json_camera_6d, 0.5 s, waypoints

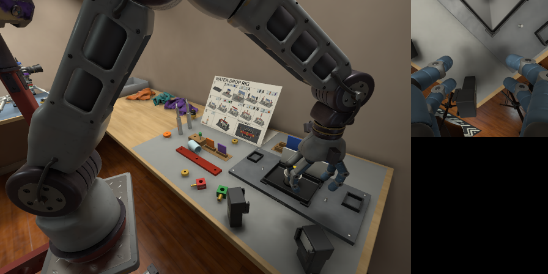R 280 119 494, 7 85 52, 100 -6 -5, 70, tips 18 -43 146, 18 43 147, -18 43 147, -18 -43 147. Base. Camera 1291, -6 -85 -52
{"arm": {"position": [0.280, 0.119, 0.494], "rotation": [0.011, -0.524, 0.852, 0.997, -0.056, -0.048], "gripper": 0.070, "thumb": [0.018, -0.043, 0.146], "index": [0.018, 0.043, 0.147], "middle": [-0.018, 0.043, 0.147], "ring": [-0.018, -0.043, 0.147]}, "base": [0.000, 0.000, 0.000]}

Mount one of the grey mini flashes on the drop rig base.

{"arm": {"position": [0.256, 0.157, 0.416], "rotation": [0.861, -0.313, 0.401, 0.503, 0.412, -0.759], "gripper": 0.071, "thumb": [0.018, -0.043, 0.146], "index": [0.018, 0.044, 0.147], "middle": [-0.018, 0.044, 0.147], "ring": [-0.018, -0.044, 0.147]}, "base": [0.000, 0.000, 0.000]}
